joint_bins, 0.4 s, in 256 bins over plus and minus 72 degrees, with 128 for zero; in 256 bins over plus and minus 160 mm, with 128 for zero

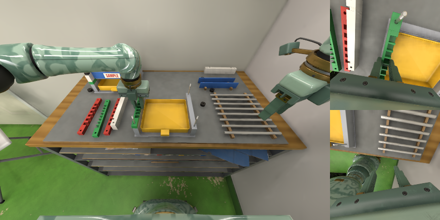R joints 136 71 -102 129 154 -122 80, 375 -300 218, 0 0 -100, 35 -94 0, 50. L joints 110 29 -102 98 126 -97 97, 514 117 90, 0 1 -100, -1 -100 -1, 21. Torso joints 247. Base. Head 0 50. Camera 183 0 456, 64 0 -77, 0 -100 0

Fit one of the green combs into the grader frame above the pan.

128 128 128 128 128 128 128 115 127 128 128 128 128 128 128 83 128 128 128 128 128 128
